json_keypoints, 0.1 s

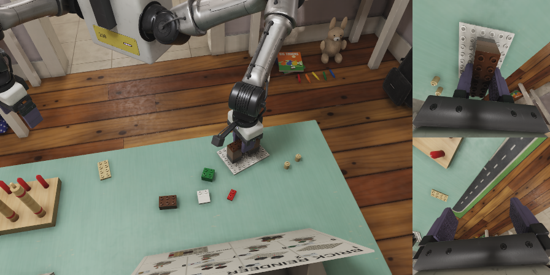R 543 96 194, 0 0 -100, 0 -100 0, 94. L 249 611 62, 0 0 -100, -47 -89 0, 30. Base. Camera 775 846 805, -51 -36 -78, -52 85 -5
{"right": {"points": [542.7, 95.7, 314.2, 542.7, 152.9, 194.3, 542.8, 38.9, 194.2]}, "left": {"points": [248.6, 611.1, 182.4, 236.9, 588.2, 62.5, 260.3, 632.8, 62.3]}, "base": [0.0, 0.0, 0.000]}

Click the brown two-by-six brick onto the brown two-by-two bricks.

{"right": {"points": [542.4, 94.4, 314.7, 542.4, 151.4, 194.7, 542.4, 37.4, 194.7]}, "left": {"points": [247.9, 611.0, 178.9, 243.0, 601.8, 58.9, 252.3, 619.5, 58.9]}}
